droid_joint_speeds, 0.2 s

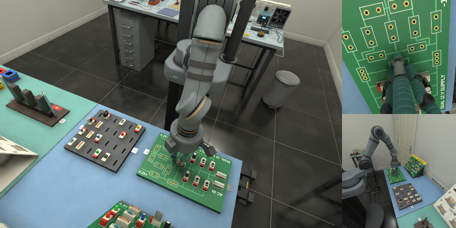R joints -28 16 28 125 -7 31 63, 491 140 834, -1 1 -100, -86 -52 0, 26. Torso joints 709. Base. Camera 843 193 1466, -65 -20 -73, -39 92 9

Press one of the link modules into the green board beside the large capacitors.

[0.01, -0.01, -0.05, -0.01, -0.02, 0.06, -0.02, 0.73, 0.000, 0.000, 0.000, 0.00]
